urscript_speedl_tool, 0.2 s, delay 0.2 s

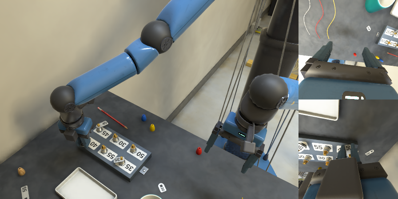R -224 701 546, 3 99 12, -96 0 26, 18. L 207 576 400, -20 98 -6, -85 -15 50, 94. Camera 1602, 0 68 73, 100 0 0

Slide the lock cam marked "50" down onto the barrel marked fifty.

speedl(in_tool([-0.004, -0.010, -0.060, -0.04, 0.23, 0.01]), a=5) # right
rq_move(255) # right
speedl(in_tool([0.000, 0.000, 0.000, 0.00, 0.00, 0.00]), a=5) # left
rq_move(0) # left
